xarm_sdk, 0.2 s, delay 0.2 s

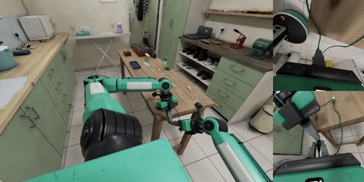R 405 414 36, -29 71 -64, 94 9 -33, 17. L 397 449 32, 8 -44 -89, 98 17 1, 0. Camera 80 87 567, 24 76 -60, 95 -30 0
right.set_servo_cartesian([405.3, 414.2, 35.6, -152.9, -43.9, 76.0])
right.set_gripper_position(131)
left.set_servo_cartesian([396.5, 449.4, 31.6, 179.6, 26.7, 99.8])
left.set_gripper_position(0)

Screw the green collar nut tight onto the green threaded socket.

right.set_servo_cartesian([404.9, 414.8, 35.8, -152.8, -43.7, 75.9])
right.set_gripper_position(0)
left.set_servo_cartesian([396.9, 449.5, 31.5, 179.6, 26.7, 99.8])
left.set_gripper_position(216)
